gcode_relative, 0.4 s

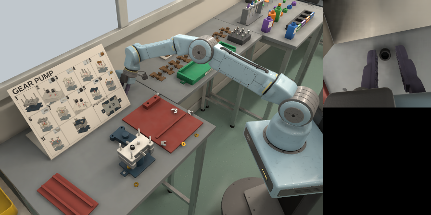R 690 -360 22, 32 29 -90, 67 -74 0, 26. Base. Camera 641 688 884, -9 -73 -68, -99 12 0

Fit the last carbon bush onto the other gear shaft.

G91 G1 X2.1 Y-1.4 Z-4.1
